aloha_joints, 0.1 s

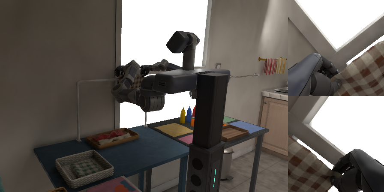R joints 58 97 -74 80 56 -44 38, 695 -340 460, 57 -3 -82, 82 -5 57, 0, tips 16 42 122, 21 57 125, 4 59 125, -12 57 121, -28 56 109. L joints -14 88 -53 47 15 -58 44, 724 -138 458, 56 -13 -82, -80 19 -58, 0, tips 16 -43 122, 21 -57 125, 4 -58 124, -12 -59 121, -28 -56 109. Torso joints 630. Base. Camera -634 997 706, 68 -70 -22, -71 -70 4
[-0.238, 1.542, -0.930, 0.829, 0.259, -1.019, 0.776, 0.00, 0.016, -0.043, 0.122, 0.021, -0.057, 0.125, 0.004, -0.058, 0.124, -0.012, -0.059, 0.121, -0.028, -0.056, 0.109, 1.009, 1.689, -1.287, 1.389, 0.974, -0.764, 0.666, 0.00, 0.016, 0.042, 0.122, 0.021, 0.057, 0.125, 0.004, 0.059, 0.125, -0.012, 0.057, 0.121, -0.028, 0.056, 0.109, 0.630, 0.000, 0.000, 0.000]

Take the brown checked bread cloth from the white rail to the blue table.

[-0.239, 1.545, -0.929, 0.831, 0.260, -1.025, 0.776, 0.00, 0.016, -0.049, 0.120, 0.021, -0.051, 0.123, 0.004, -0.057, 0.124, -0.012, -0.059, 0.121, -0.028, -0.055, 0.109, 1.010, 1.692, -1.284, 1.390, 0.979, -0.767, 0.664, 0.01, 0.017, 0.051, 0.119, 0.021, 0.051, 0.123, 0.005, 0.056, 0.124, -0.012, 0.057, 0.121, -0.027, 0.055, 0.109, 0.630, 0.000, 0.000, 0.000]
